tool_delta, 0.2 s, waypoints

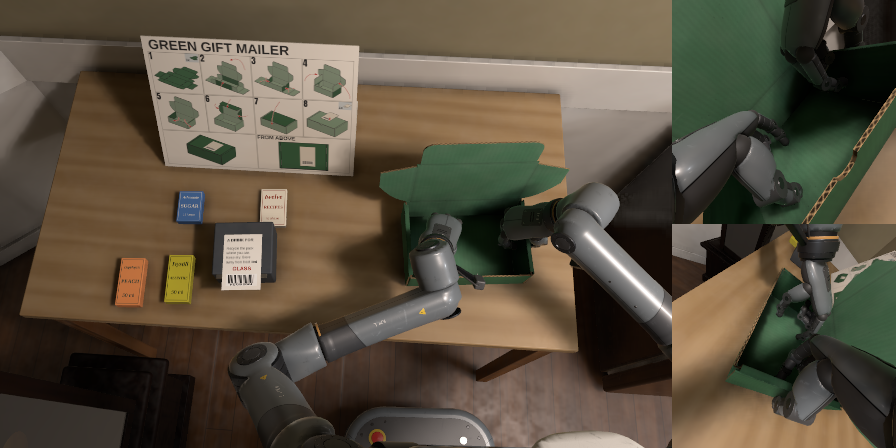R 354 1169 388, 19 98 0, -95 18 23, 11, tips 14 25 122, 24 56 120, 6 48 66, -14 43 57. L 204 1195 390, 1 100 0, -31 1 -95, 37, tips 16 -9 123, 27 -81 124, 6 -44 73, -13 -40 65. Base. Camera 1213, -1 94 35, 100 2 0

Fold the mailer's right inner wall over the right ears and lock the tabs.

R500499503506500490499t500500500i500500500m500499500r500500500 L497501515501499500498t501498501i499500500m500500500r500500499 B500500500
